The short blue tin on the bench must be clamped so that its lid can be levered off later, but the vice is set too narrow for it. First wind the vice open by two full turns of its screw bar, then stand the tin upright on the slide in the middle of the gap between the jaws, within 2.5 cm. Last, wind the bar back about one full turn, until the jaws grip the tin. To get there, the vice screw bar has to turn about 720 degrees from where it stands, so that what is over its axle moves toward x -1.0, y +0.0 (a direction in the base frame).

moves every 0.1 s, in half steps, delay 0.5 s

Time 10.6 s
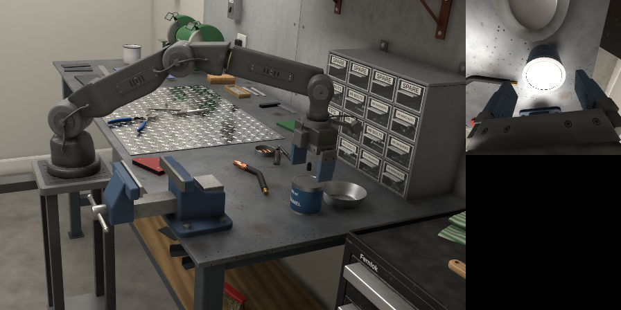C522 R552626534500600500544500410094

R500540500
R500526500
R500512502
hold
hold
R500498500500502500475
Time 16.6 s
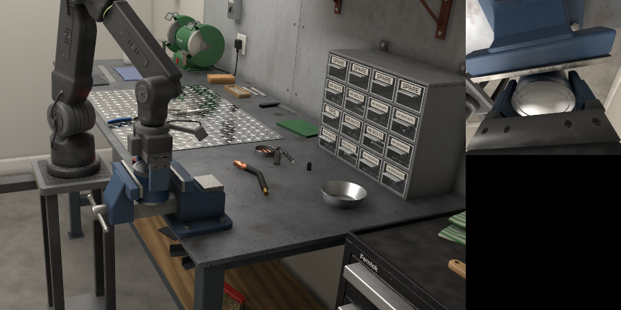C522 R465625507500600500543500410075

R500500500
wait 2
R496468499
R493436495501500496500
R487426488510500478500
R482432483520500459460
R474444475524500450460
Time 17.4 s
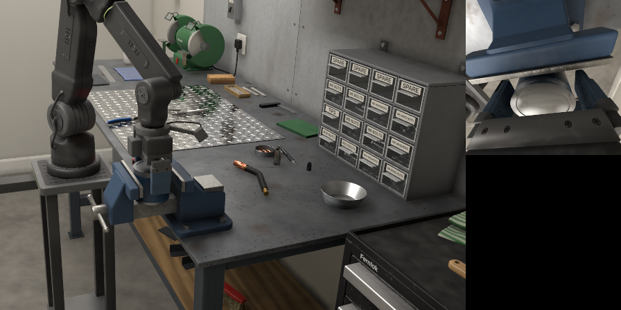C522 R465625507500600500543500410094

R466456466524500448460
R461474459524500448460
R458488458526500448460
R458504458526500448460
R458516458524500448460
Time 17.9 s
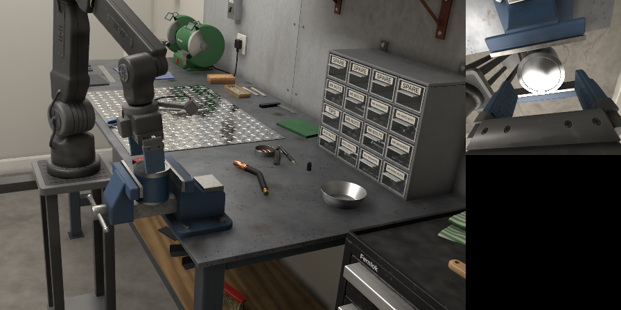C522 R462611505515599507543500410094

R461528459524500448460
R466536464524500448460
R473546471524498448465
R481554475524498448500
R492558483526500448500
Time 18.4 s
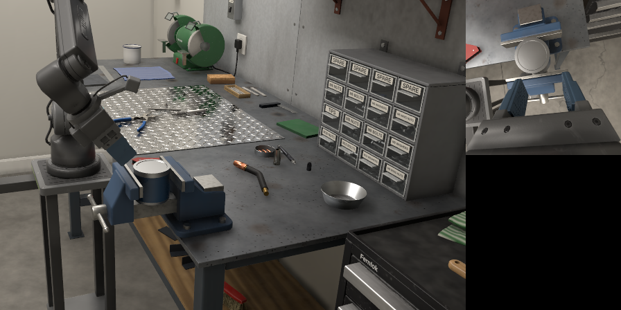C522 R452605495559576528542500409053

R502558491524500450500
R510554500517500464500
R515546503508500482500
R511528504505500493500
hold
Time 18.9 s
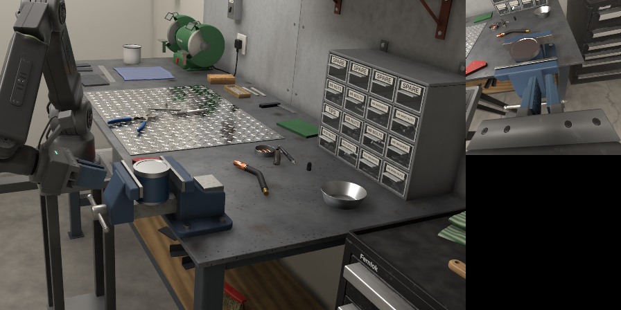C522 R443616485586531541543500410008

hold
hold
R505512497
R511528492
R511540492
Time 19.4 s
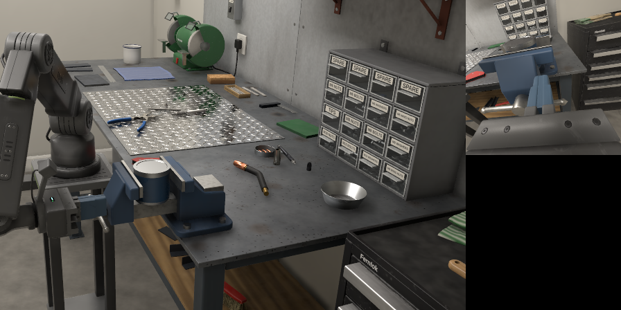C522 R445628485590500543543500410000

R507548492
R504564499
R498574509
R489580527
R479574545
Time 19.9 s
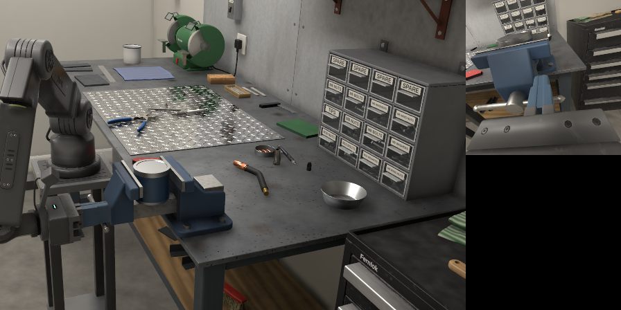C522 R447632484590500543543500410000

R473554559
R472534563
R472506563
R472486563
R475466554
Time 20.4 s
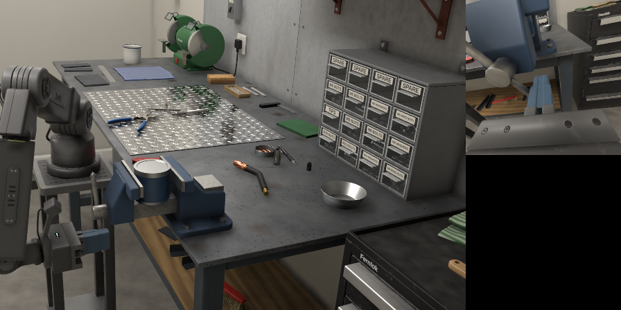C522 R446649487590499543543500410000

R477452548
R483440536
R491434524
R496428511
R502424498
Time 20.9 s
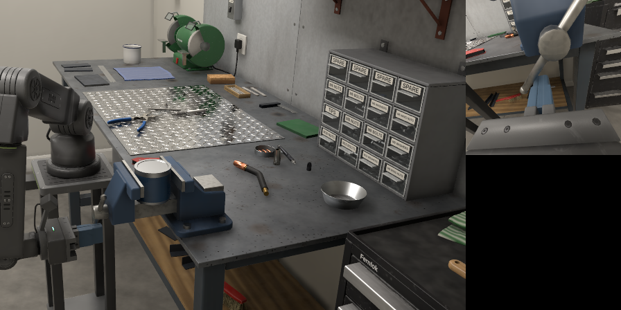C522 R439652503591500542542500409000

R510420480
R520424461
R527440445
R532462436
R530484439
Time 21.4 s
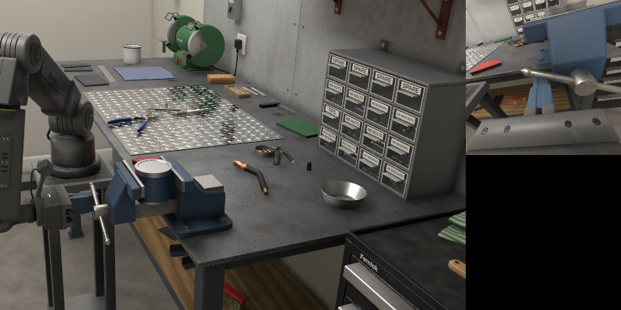C522 R436636509590501543543501410000

R530508439
R527530443
R524546450
R520558461
R515566472
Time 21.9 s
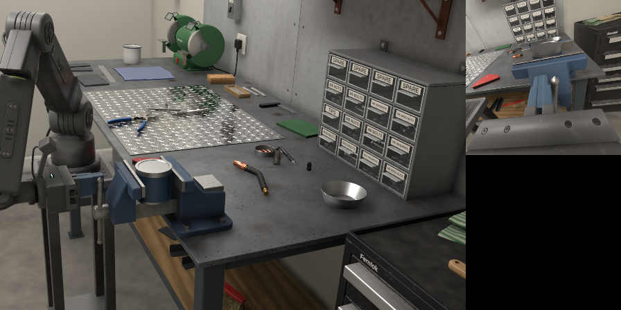C522 R442622497590500544544501410000

R508572488
R502576500
R493580518
R485580534
R477566554
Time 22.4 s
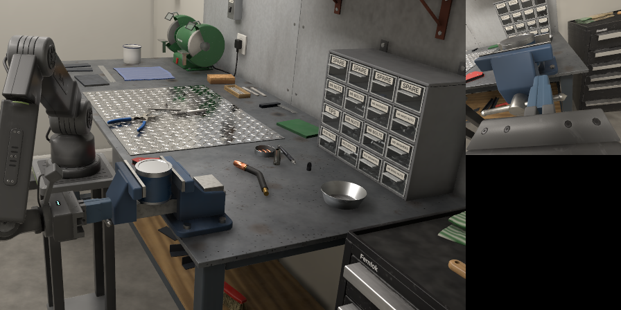C522 R448631485590499544544500410000

R471546565
R472528563
R475504554
R477490548
R482482539
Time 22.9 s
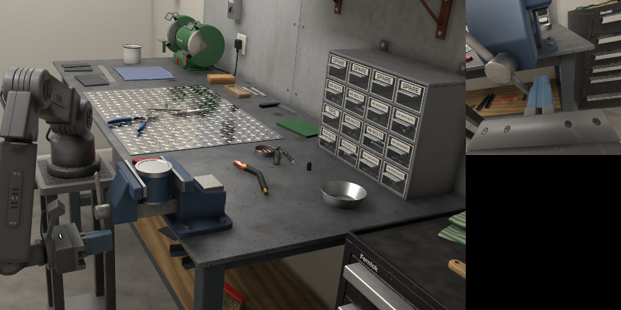C522 R447650489590499543543500410000

R487482527
R492484520
R494490511
hold
hold
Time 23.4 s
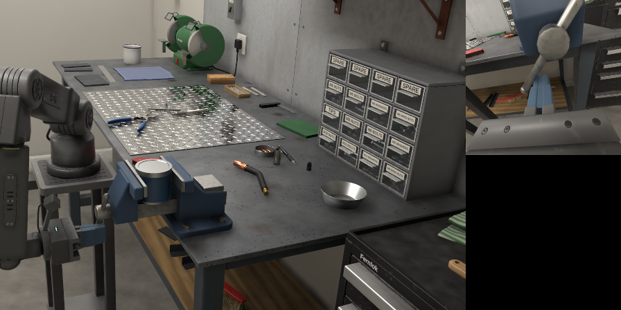C522 R440653503591500542542500409000

R486506491
R474512473500498498540
R456494458500500498540
R448468458500500500540
R455436458500500500540
R467414460500500500540
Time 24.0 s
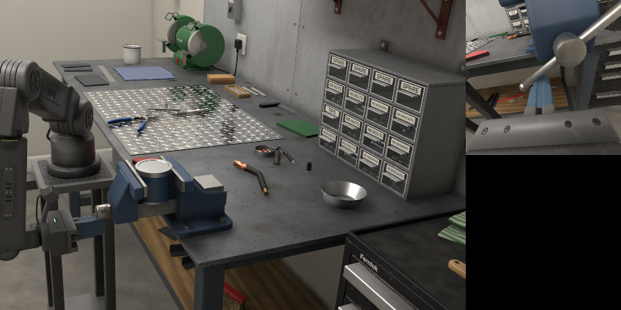C522 R439651505591500542542500409000

R482400463500500500540
R491400469500500500540
R498416480500500500540
R500438490500500498540
R501466496500500498540
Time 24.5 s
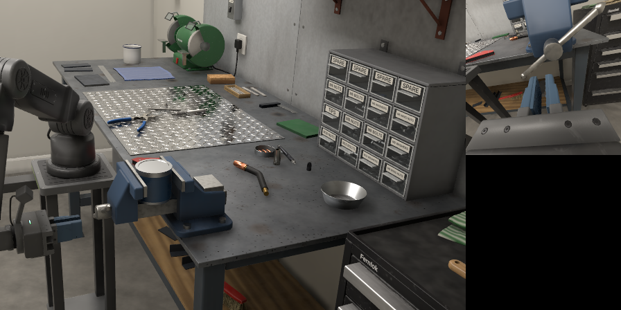C522 R429645496590500543543500410016

R500490498500500500533
R500500500
hold
hold
hold
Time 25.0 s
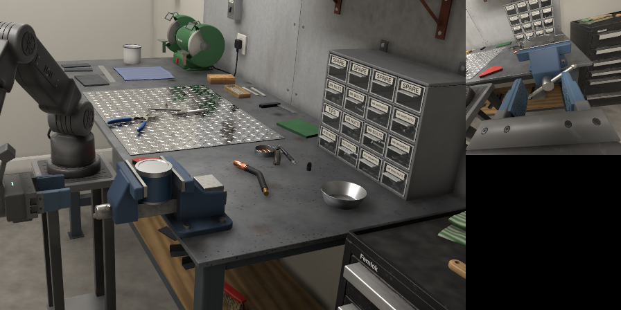C522 R426622489590500543543500410061

hold
hold
hold
hold
hold
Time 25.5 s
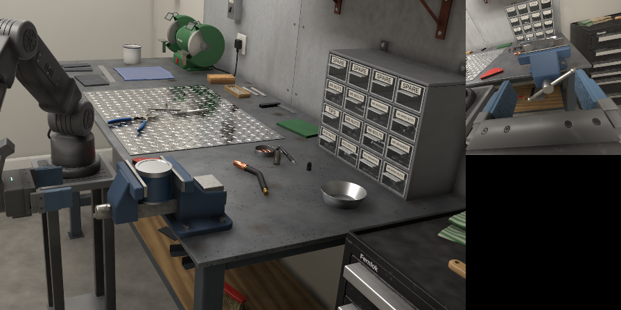C522 R426621489590500543543500410094

hold
hold
hold
hold
hold
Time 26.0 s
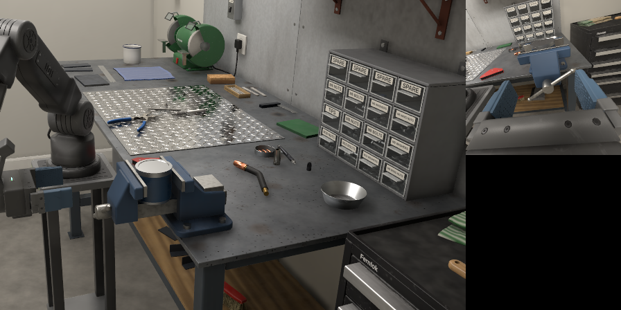C522 R426621489590500543543500410094

hold
hold
hold
hold
hold
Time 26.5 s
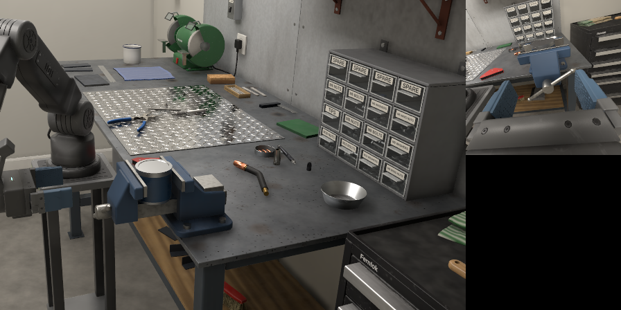C522 R426621489590500543543500410094

done
